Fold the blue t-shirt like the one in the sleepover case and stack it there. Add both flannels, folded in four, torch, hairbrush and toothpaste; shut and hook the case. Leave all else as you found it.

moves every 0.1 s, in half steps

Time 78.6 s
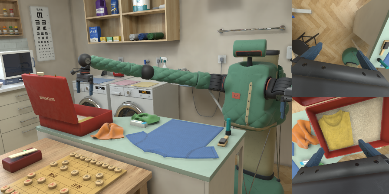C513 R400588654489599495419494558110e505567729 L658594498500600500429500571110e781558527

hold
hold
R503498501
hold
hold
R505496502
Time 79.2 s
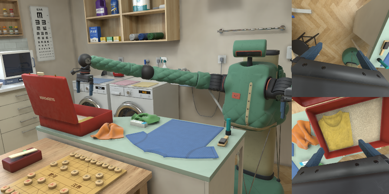C513 R400588653489599495419493558110e505567729 L659594498500600500429500571110e781558527

hold
hold
hold
R512498493500500500460 L501498506500500500460
R526500481500500500460 L500498512500500500460
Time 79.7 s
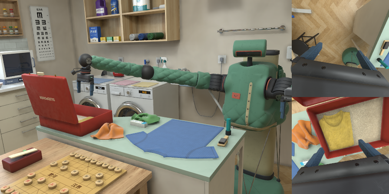C513 R401588653488599495419493558110e505568730 L658594499500600500429500571110e781558527

R541500471500502500460e498502492 L497500520500500500460
R552502462500502500460e497502495 L495500523
R566504450499502498468e495508491 L493500529500500500460
R577508440501502497500e497514486 L491502534500500500476
R583508434e498510483 L490502540
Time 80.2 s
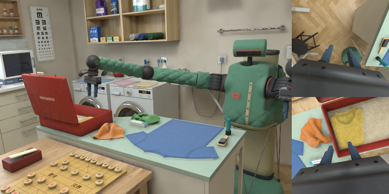C513 R418590639489599496420493559046e505569734 L656595506501600500429500571046e780557527

R584506436501502497500e498508480 L491502537
R585504438e498506476 L491500537
R584506436e499508473 L492500539
R582506437499502498500e499506469 L492502539
R583506434500502496500e500506463 L491502537
